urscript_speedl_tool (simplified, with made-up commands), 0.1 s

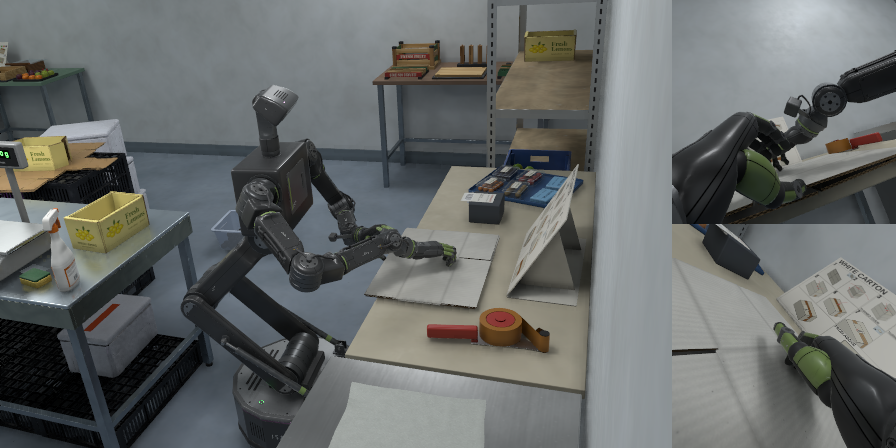R 233 1044 1831, 35 93 11, 88 -37 30, 0, tips 64 96 80, 23 81 105, 4 88 112, -14 79 106, -31 68 91. L 78 1000 1900, 44 37 -82, -43 89 17, 43, tips 19 -16 125, 21 -75 125, 4 -74 125, -13 -75 122, -28 -77 109. Base. Camera 1845, -4 42 90, 100 9 0

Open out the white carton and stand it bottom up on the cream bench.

right: speedl(in_tool([0.000, 0.000, 0.000, 0.00, 0.00, 0.00]), a=5)
right: rq_move(255)
right: set_thumb([0.000, 0.000, 0.000])
right: set_index([0.000, 0.000, 0.000])
right: set_middle([0.011, -0.010, 0.003])
right: set_ring([0.000, 0.000, 0.000])
right: set_little([0.000, 0.000, 0.000])
left: speedl(in_tool([0.019, 0.001, -0.020, 0.80, -0.02, 0.61]), a=5)
left: rq_move(178)
left: set_thumb([-0.008, -0.009, -0.006])
left: set_index([0.000, 0.000, 0.000])
left: set_middle([0.000, 0.000, 0.000])
left: set_ring([0.000, 0.000, 0.000])
left: set_little([0.000, 0.000, 0.000])
set_base([0.000, 0.000, 0.00])
